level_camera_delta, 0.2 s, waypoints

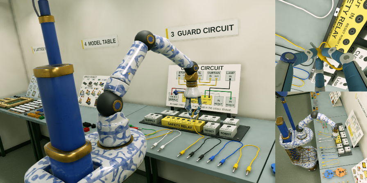R 257 450 1212, -4 100 -3, 76 5 65, 13, tips 0 -17 146, 12 3 147, -13 3 147. Base. Camera 1322, -3 24 97, 99 12 0

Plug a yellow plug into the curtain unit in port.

R530496535512501485487i493500498m507499497 B500500500
